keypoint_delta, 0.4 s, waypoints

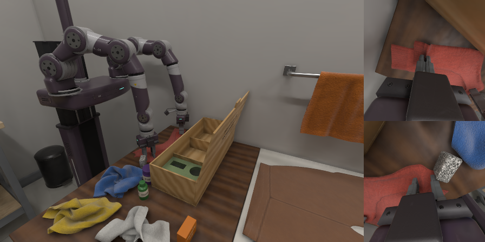R -167 515 719, 0 100 0, -85 0 -52, 33. L -4 499 948, 1 100 -1, -11 -1 -99, 4. Base. Camera 532, 0 41 91, 100 1 0

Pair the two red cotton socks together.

R534413511508499483495499516 L500500500501500505500500496
